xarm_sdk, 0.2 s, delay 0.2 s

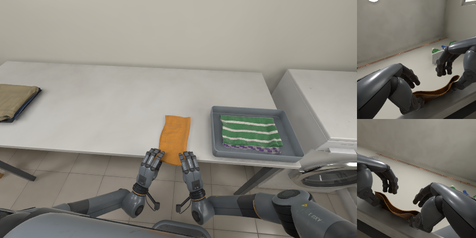R 410 36 824, 88 45 -13, 14 1 99, 33, tips 18 25 123, 26 73 124, 6 76 124, -15 73 121. L 404 132 828, 94 -32 -13, -13 0 -99, 33, tips 17 -24 122, 26 -72 124, 6 -75 124, -15 -73 121. Base. Head 9 52. Camera 125 11 1466, 61 9 -78, 15 -99 0
right.set_servo_cartesian([410.1, 35.7, 823.8, 97.3, -2.8, 116.7])
right.set_gripper_position(295)
right.move_thumb(17.7, 24.7, 122.9)
right.move_index(25.9, 73.0, 124.4)
right.move_middle(5.6, 76.0, 124.3)
right.move_ring(-14.9, 72.7, 120.8)
left.set_servo_cartesian([403.9, 132.3, 827.6, -97.3, -2.3, -108.5])
left.set_gripper_position(291)
left.move_thumb(17.2, -24.5, 122.4)
left.move_index(25.9, -72.4, 124.1)
left.move_middle(5.6, -75.3, 123.9)
left.move_ring(-14.9, -72.9, 121.1)
base.move(0.0, 0.0, 0.0)
head.move(8.6, 51.6)

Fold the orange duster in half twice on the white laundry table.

right.set_servo_cartesian([410.4, 35.5, 820.5, 97.9, -2.7, 116.9])
right.set_gripper_position(238)
right.move_thumb(16.7, 25.7, 122.9)
right.move_index(25.9, 69.0, 124.4)
right.move_middle(5.6, 68.9, 124.4)
right.move_ring(-14.7, 66.0, 120.8)
left.set_servo_cartesian([403.4, 131.5, 824.8, -97.2, -2.4, -108.5])
left.set_gripper_position(179)
left.move_thumb(16.8, -25.8, 124.0)
left.move_index(25.4, -67.6, 125.0)
left.move_middle(5.6, -70.0, 124.6)
left.move_ring(-14.7, -66.6, 121.1)
